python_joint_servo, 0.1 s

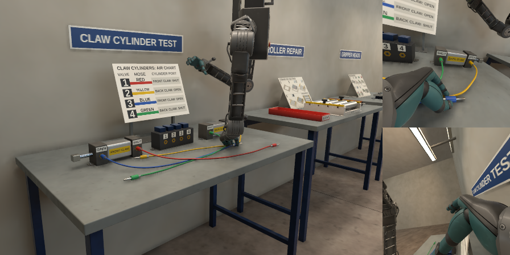R joints -1 15 -34 126 80 -49 -12, 300 118 395, -34 85 -41, 60 53 60, 96, tips 15 -12 123, 21 106 124, 4 106 125, -13 107 122. L joints -25 77 -61 85 10 49 61, 45 371 16, -35 -62 -70, -87 50 0, 4, tips 15 -33 125, 15 -61 126, 6 -43 75, -10 -40 66. Torso joints 538. Base. Camera -112 1824 413, 25 -94 -21, -97 -26 1
right.servo_j([-0.009, 0.254, -0.596, 2.197, 1.397, -0.851, -0.212])
right.gripper.move(0.096)
right.move_thumb(0.015, -0.012, 0.123)
right.move_index(0.021, 0.106, 0.124)
right.move_middle(0.004, 0.106, 0.125)
right.move_ring(-0.013, 0.107, 0.122)
left.servo_j([-0.443, 1.342, -1.071, 1.475, 0.172, 0.857, 1.063])
left.gripper.move(0.004)
left.move_thumb(0.015, -0.033, 0.125)
left.move_index(0.015, -0.061, 0.126)
left.move_middle(0.006, -0.043, 0.075)
left.move_ring(-0.010, -0.040, 0.066)
torso.move(0.538)
base.move(0.000, 0.000, 0.000)

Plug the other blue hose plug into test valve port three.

right.servo_j([-0.010, 0.255, -0.596, 2.198, 1.396, -0.851, -0.211])
left.servo_j([-0.441, 1.339, -1.074, 1.473, 0.166, 0.855, 1.069])
left.gripper.move(0.000)
left.move_thumb(0.017, -0.052, 0.119)
left.move_index(0.019, -0.040, 0.118)
left.move_middle(0.006, -0.043, 0.072)
left.move_ring(-0.010, -0.040, 0.063)
